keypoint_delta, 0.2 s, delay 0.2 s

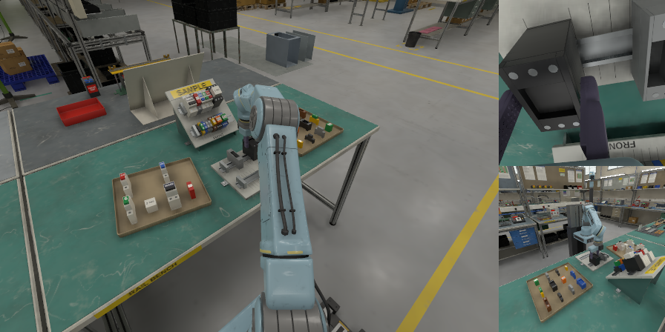R -7 571 785, 0 100 -1, -77 0 -64, 54. Base. Camera 653, 0 66 75, 100 0 0

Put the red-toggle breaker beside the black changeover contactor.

R471463487498500503504500496 B500500500
